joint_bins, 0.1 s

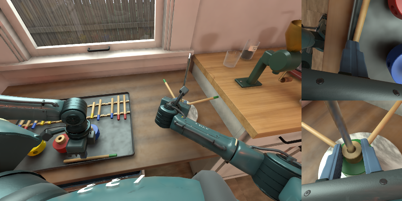R joints 53 -1 -82 78 -10 -84 -92, 568 61 103, 88 -11 -46, -13 -99 -1, 30. L joints 62 84 -95 134 70 -80 -8, 223 337 54, -21 9 -97, 87 48 -14, 0. Torso joints 424. Base. Head 21 45. Camera 105 29 554, 66 25 -71, 36 -93 0

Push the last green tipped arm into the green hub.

128 128 128 128 128 128 128 47 125 132 126 124 132 142 118 0 128 128 128 128 128 128
